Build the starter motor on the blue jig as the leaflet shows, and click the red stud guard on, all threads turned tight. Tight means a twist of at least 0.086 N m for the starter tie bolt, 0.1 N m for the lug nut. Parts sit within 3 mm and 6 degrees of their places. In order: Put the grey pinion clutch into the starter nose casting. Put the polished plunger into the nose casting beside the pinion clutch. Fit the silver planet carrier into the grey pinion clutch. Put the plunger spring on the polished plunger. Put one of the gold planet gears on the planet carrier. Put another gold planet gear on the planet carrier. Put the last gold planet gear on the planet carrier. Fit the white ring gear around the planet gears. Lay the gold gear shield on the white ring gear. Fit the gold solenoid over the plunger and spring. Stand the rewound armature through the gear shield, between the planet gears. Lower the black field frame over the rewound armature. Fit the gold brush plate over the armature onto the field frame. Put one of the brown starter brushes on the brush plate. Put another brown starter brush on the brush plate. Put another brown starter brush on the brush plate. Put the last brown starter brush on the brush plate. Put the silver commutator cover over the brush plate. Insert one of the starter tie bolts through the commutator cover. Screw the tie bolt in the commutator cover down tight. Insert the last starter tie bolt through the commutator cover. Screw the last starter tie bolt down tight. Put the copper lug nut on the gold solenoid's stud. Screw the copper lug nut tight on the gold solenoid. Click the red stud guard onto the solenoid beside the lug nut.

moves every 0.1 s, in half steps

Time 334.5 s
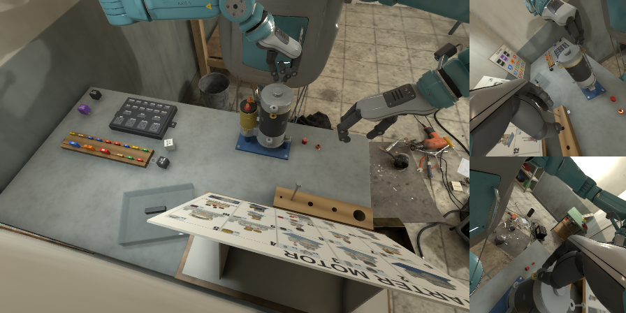C559 R527602375501600500597499476000t515537624i516559626m506544572e433561395 L563599325500600500600500498036t515479624i524428625m506428625e637562371

R498500501500596500500m500500497e495464507
R498500501500598500500m500500497e519478493
R499498498499580498500t500505499i501492498m500500499
R499498498497522499500t500501500i500498500m500500501
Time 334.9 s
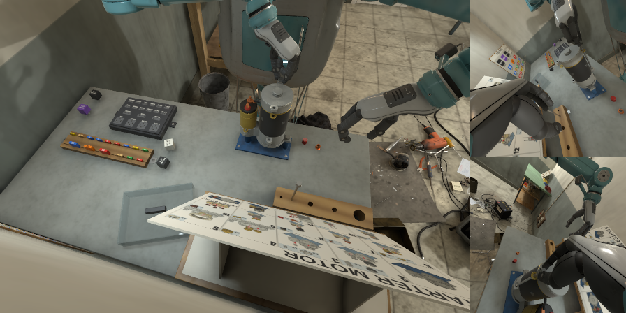C559 R527602375501600500570499428000t515537624i516559625m506544569e435555395 L563599325500600500600500498036t515479624i524428625m506428625e637562371

R497500499498464501500t500499500i500501500m500500502e484504508
R497500499501426502500t500499500i500502500
R497500499500410500500t500498500i500502500
R500498500499402498500t500497500i500502500e503556492
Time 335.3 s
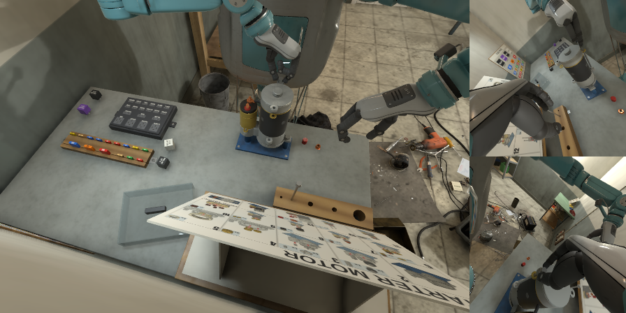C559 R527602375501600500595499470003t515535624i515563626m506544571e432558396 L563599325500600500600500498036t515479624i524428625m506428625e637562371

R501500497499400498500t500497500i500502499e525578478
R501500497500404500500
R500500500500416500500
R501498502500438500500t500498500m500500502
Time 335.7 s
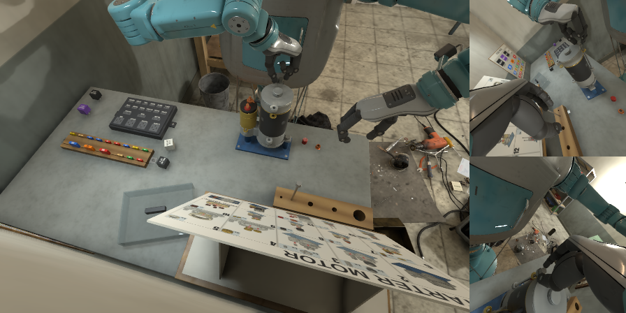C559 R527602375502600501596498527006t515532624i516564625m506544571e439570391 L563599325500600500600500498036t515479624i524428625m506428625e637562370

R501500502500466500500
Rt500498500
Rm500500501
hold
Rm500500501
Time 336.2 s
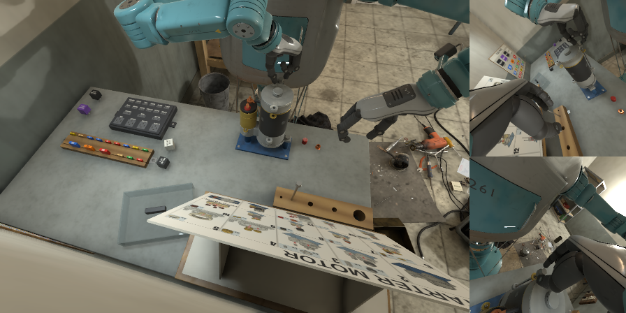C559 R527602375502600501591498541009t515530624i515564625m506544573e443571390 L563599325500600500600500498036t515479624i524428625m506428625e637562371

R502502499501496497500
R503504496503492492500t500501500
R503502496504492491500t500504500i500496500
hold
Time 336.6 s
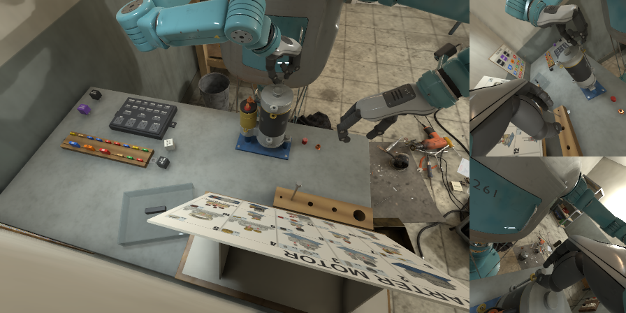C559 R527602375506600503589494544007t515531624i515564625m507544574e443573390 L563599325500600500600500498036t515479624i524428625m506428625e637562371

Ri500496500
Rt500503500i500496500
Rt500503500i501496500
Rt500498500i501496500
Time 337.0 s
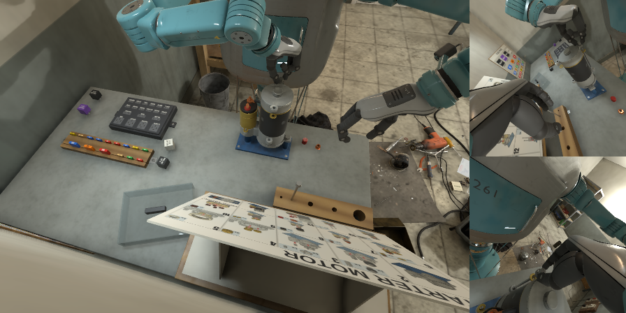C559 R527602375506600503589493545002t515534624i516559626m506544574e443573390 L563599325500600500600500498036t515479624i524428625m506428625e637562371

Rt500503499i500496499
Rt501517494i502484493m500500498
Rt503530487i505473486m500500497
Rt504533484i506469483m500500497
R500502500500504500500t504533484m500500497
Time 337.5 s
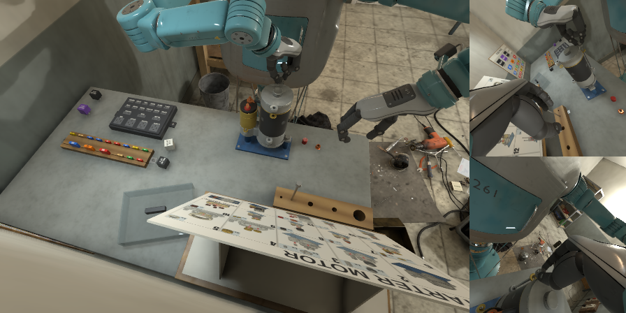C559 R527602375506600503589493545000t515536624i516557625m507544572e443573390 L563599325500600500600500498036t515479624i524428625m506428625e637562371

R500500500500510500500t504532484i506469483m500500497
R499500503500526500500m500500497
R498500501500540500500m500500497
R500500500500548500500
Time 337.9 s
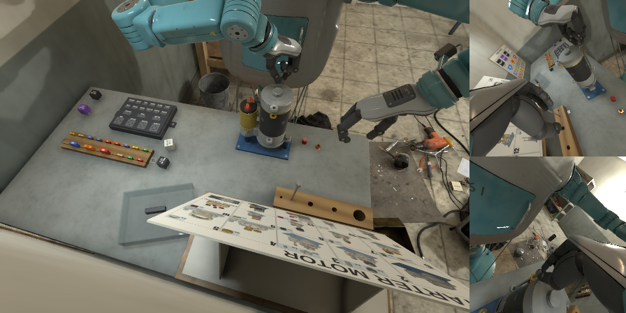C559 R527602375506600502595493529000t513537623i517556625m507544568e439573391 L563599325500600500600500498036t515479624i524428625m506428625e637562371

R500500500500550500500t507532484m500500497
R500500500500552500500
R499500498500550500500t510532484m500500497
R499500498500534500500e483478511
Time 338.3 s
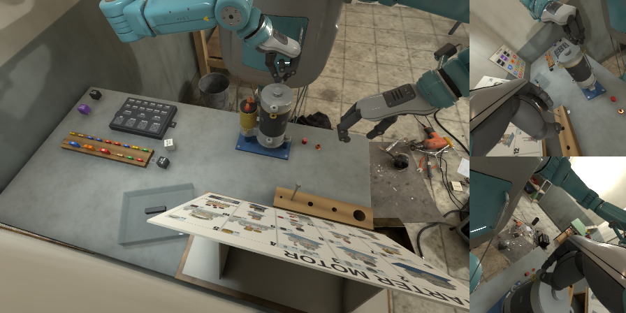C559 R527602375506600500600494498000t511537623i517556625m507544565e433569395 L563599325500600500600500498036t515479624i524428625m506428625e637562371

R499500498500516500500
Rt511532484i506470483m500501498
hold
hold
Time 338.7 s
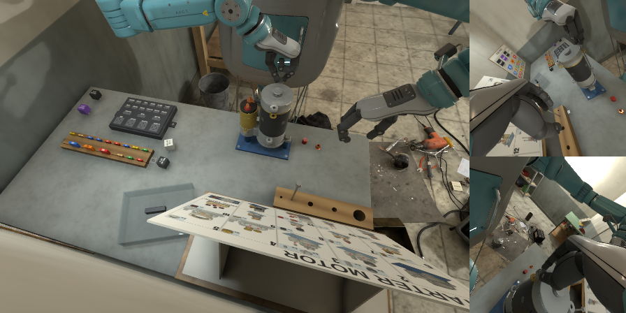C559 R527602375507600499599493486000t513536623i516556625m507545563e432568395 L563599325500600500600500498036t515479624i524428625m506428625e637562371

hold
R500500500
hold
hold
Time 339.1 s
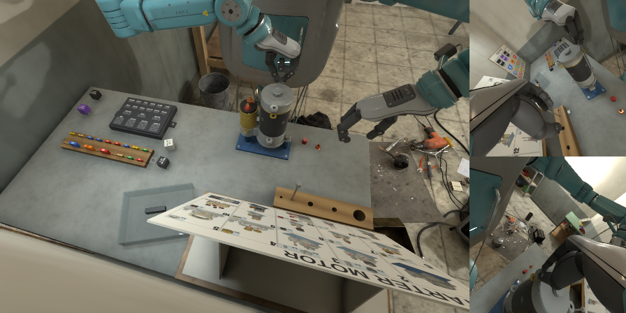C559 R527602375506600499599494486000t515536624i516556625m507545562e432568395 L563599325500600500600500498036t515479624i524428625m506428625e637562371

R500500500500518500500
R500502500500536500500
R498502501500544500500
R499500503500546500500
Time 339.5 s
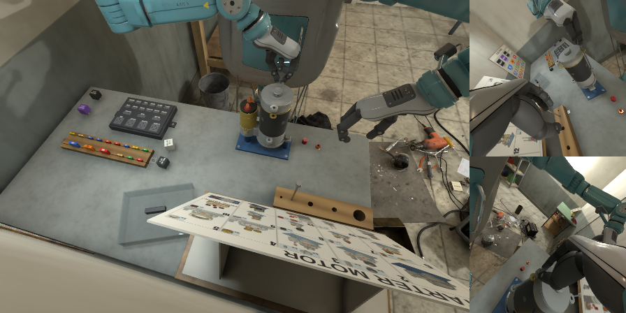C559 R527602375506600498594494467000t515536624i516556625m507545562e431565396 L563599325500600500600500498036t515479624i524428625m506428625e637562371

R501500502500546500500
R501500502500542500500
R501500502500528500500
hold
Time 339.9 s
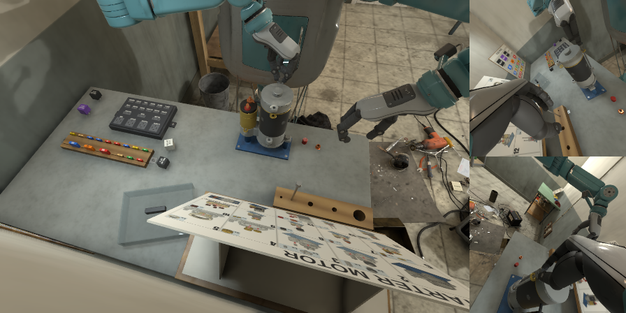C559 R527602375505600496581494442000t515536623i516556625m507545562e432562396 L563599325500600500600500498036t515479624i524428625m506428625e637562371

R500500500i506471484
hold
hold
R500500500500518500500
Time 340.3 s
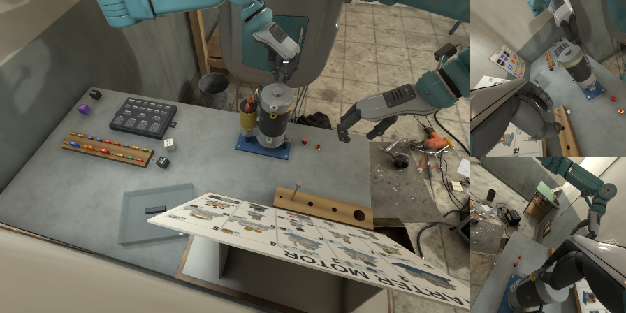C559 R527602375505600496580494441000t515536623i516556625m507545562e432562395 L563599325500600500600500498036t515479624i524428625m506428625e637562371

R501500502500536500500
R501500502500544500500
R501502502500544500500
R501500502500546500500e530478485
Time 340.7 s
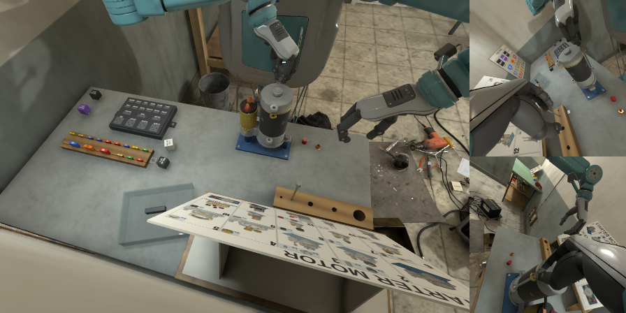C559 R527602375504600495559494419000t514536623i517556625m507545562e436560393 L563599325500600500600500498036t515479624i524428625m506428625e637562371

R501500502500544500500
R500500500500528500500t510533484
hold
hold
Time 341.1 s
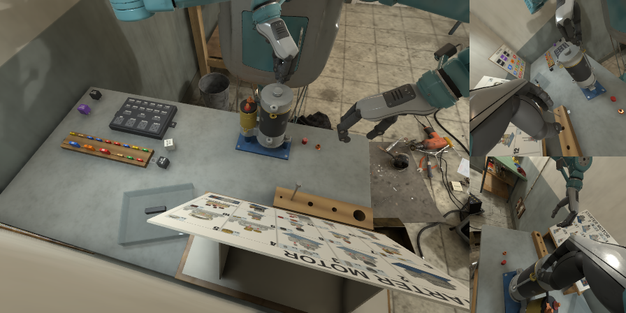C559 R527602375503600494544494411000t514536623i517556625m507545562e441557391 L563599325500600500600500498036t515479624i524428625m506428625e637562371

hold
R501500502500522500500
R501500502500544500500
R501502502500554500500
